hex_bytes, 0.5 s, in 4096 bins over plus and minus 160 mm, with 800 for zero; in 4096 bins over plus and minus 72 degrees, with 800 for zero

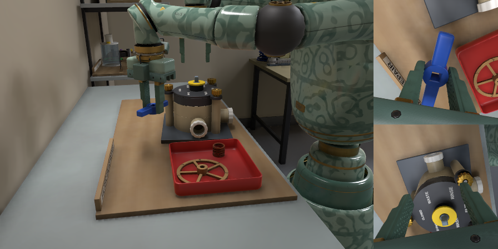R 24 158 942, 0 100 0, 100 0 3, 65. L -87 237 711, 0 100 2, 84 1 -54, 31. Base. Camera 372, -1 37 93, 100 2 0

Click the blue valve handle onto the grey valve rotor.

E038157D480080080067DC748515027FD7F863BFFC800800800
